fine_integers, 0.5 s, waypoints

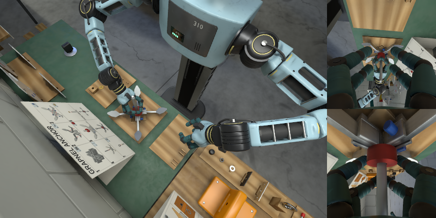R 387 -50 66, 1 71 -71, -100 2 0, 41, tips 19 -28 131, 19 30 131, -19 6 125, -19 -6 125. L 369 218 238, 3 -46 -89, 100 7 0, 30, tips 18 23 131, 19 -23 131, -19 -24 131, -19 23 131. Base. Camera 561 230 843, -31 -22 -92, -63 77 3
38726,-4959,6586,-17403,17778,7188,4125,1882,-2783,13060,1857,2962,13110,-1857,586,12478,-1857,-567,12492,36888,21767,23795,18808,20089,-4608,2967,1827,2266,13132,1857,-2321,13066,-1857,-2371,13093,-1857,2316,13116,0,0,0

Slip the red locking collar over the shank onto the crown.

38665,-5005,6534,-17390,17760,7203,11106,1847,-6377,13133,1857,6424,13164,-1857,6552,13139,-1857,-6225,13252,36886,21735,23815,18814,20092,-4600,2968,1827,2262,13135,1857,-2319,13072,-1857,-2361,13098,-1857,2326,13122,-2,3,-1
